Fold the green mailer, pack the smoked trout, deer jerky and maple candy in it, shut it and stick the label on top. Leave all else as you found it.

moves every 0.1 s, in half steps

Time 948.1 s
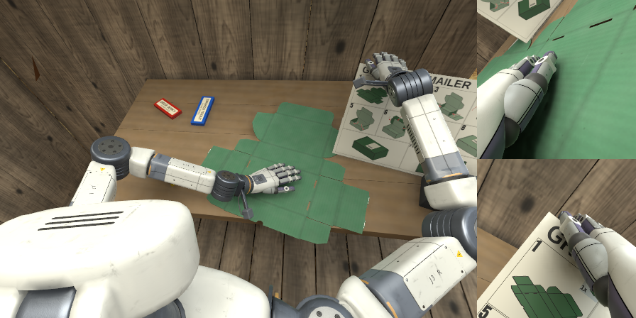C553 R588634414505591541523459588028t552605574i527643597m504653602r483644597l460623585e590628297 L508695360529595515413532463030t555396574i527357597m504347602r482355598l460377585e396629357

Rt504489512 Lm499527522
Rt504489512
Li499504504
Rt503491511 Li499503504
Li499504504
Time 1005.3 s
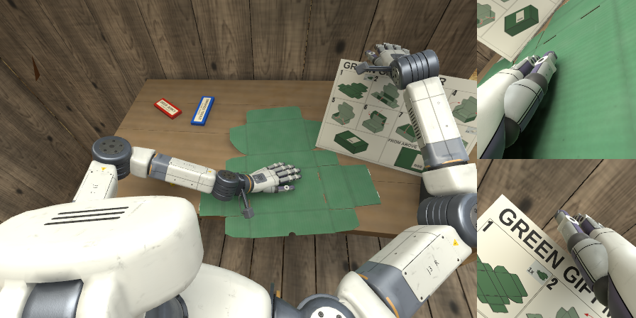C553 R589627415508593535521464591030t556604575i527643597m504653602r483644597l460623585e587624301 L508695361529595515413533462030t555396574i527356596m504346601r482355598l460377585e396630357

hold
Lm500528522r500502503
hold
hold
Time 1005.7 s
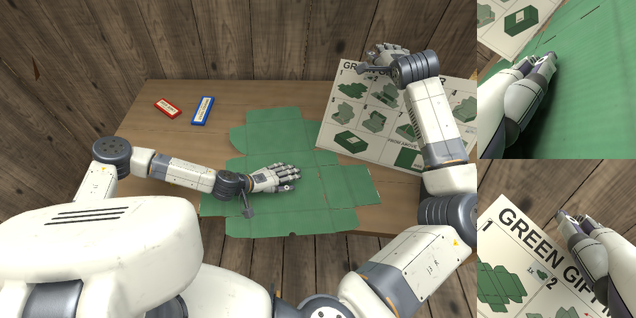C553 R589627415508593535521464591030t556604575i527643597m504653602r483644597l460623585e587624301 L508695361529595515413533462030t555396574i527356596m504346601r482355598l460377585e396630357

Lm500529522r500501502
Lr500502502
hold
Lr500502502
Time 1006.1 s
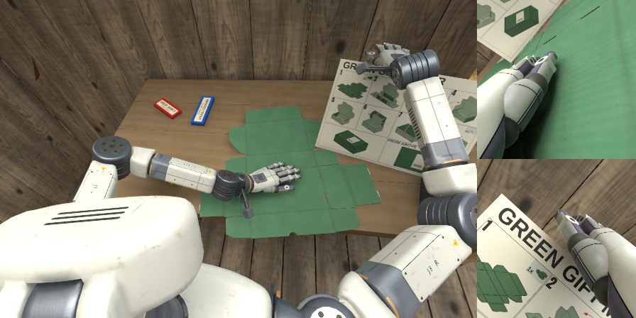C553 R589627415508593535521464591030t556604575i527643597m504653602r483644597l460623585e587624301 L508695361529594515414533462029t555396574i527357597m504347602r482356599l460377585e396630357

hold
Li500505506r500501501
Lm500528521
Lr500501500
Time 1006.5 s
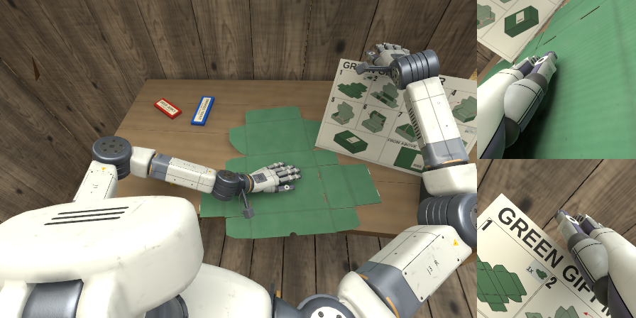C553 R589627415508593535521464591030t556604575i527643597m504653602r483644597l460623585e587624301 L508695361529594515414533462029t555396574i527357597m504347602r482356599l460377585e396630357

Lr500501500
Li500505505m500527521r500501500
Li500504505r500501499
Lr500500498
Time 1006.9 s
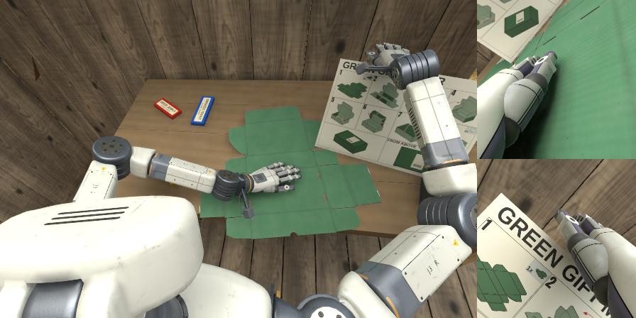C553 R589627415508593535521464591030t556604575i527643597m504653602r483644597l460623585e587624301 L508695361529594515414533462029t555396574i527357597m504347602r482356599l460377585e396630357

Li500504504r500499497
Li499505505r500498496
Lr500498495
Li500504504r499497494
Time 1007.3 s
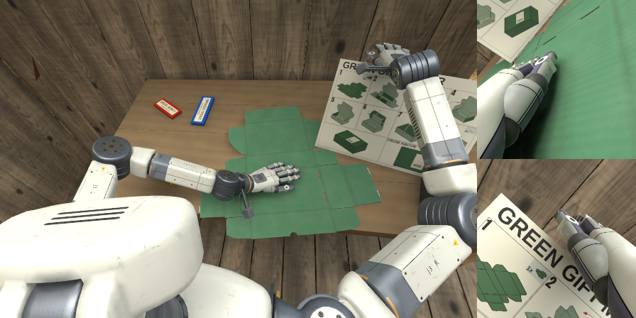C553 R589627415508593535521464591030t556604575i527643597m504653602r483644597l460623585e587624301 L508695361529594515414533462029t555396574i527357598m504347602r482355598l460377585e395630357

Li500504503
Li500504503m501526521r500501501
Li500504503r500501502
Li500504502r500501503
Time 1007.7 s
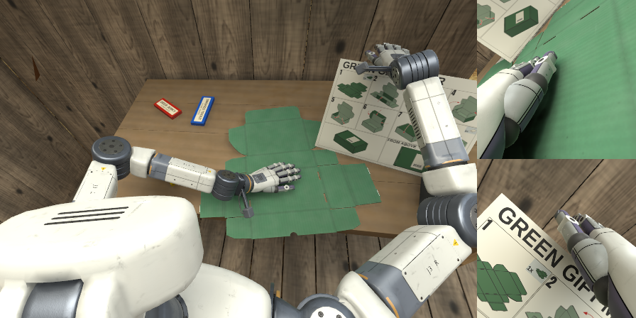C553 R589627416508593535521464591030t556604575i527643597m504653602r483644597l460623585e587624301 L508695361529594515414533462030t555396574i527357597m504346602r482354595l460377585e395630357

Li500503502r500502503
Li500502501r500501502
Li500504502
Lm500528523r501501502
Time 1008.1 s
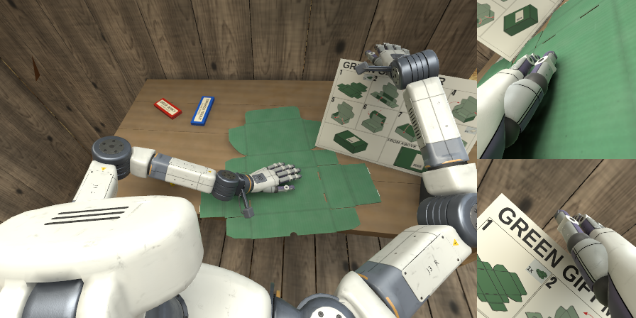C553 R589627416508593535521464591030t556604575i527643597m504653602r483644597l460623585e587624301 L508696361529595515414532462031t555396574i527356595m505345600r482354596l460377585e395630357

Lr501502502
Li499504504m500529523r500501501
Lr500501501
Li499503505r500502503
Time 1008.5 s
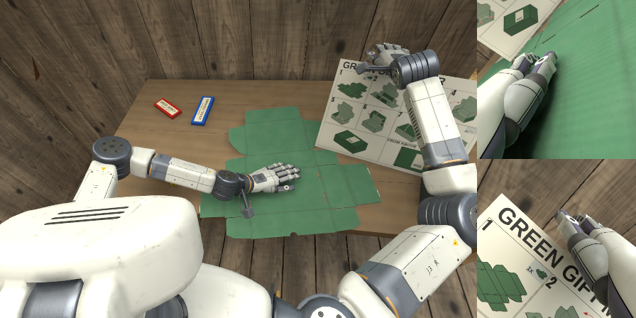C553 R589627416508593535521464591030t556604575i527643597m504653602r483644597l460623585e587624301 L508696361529595515414532462030t555396574i527357594m505345600r482354596l460377585e396630357

Lm500530523r501503503
Li500504505r501502502
Li500504505m500530523
Lr500503503
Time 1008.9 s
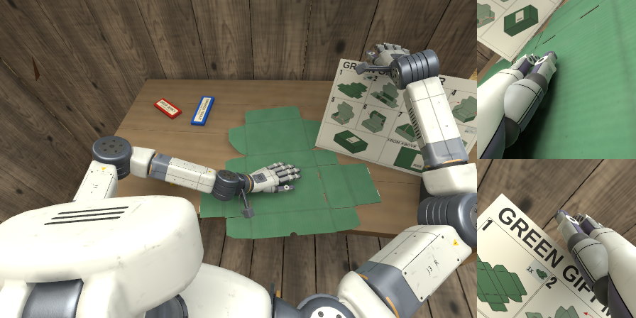C553 R589627416508593535521464591030t556604575i527643597m504653602r483644597l460623585e587624301 L508696361529595515414533462030t555396574i527357596m504346601r482354596l460377585e395630357

Li499505506
hold
Lr501503503
Li500505506
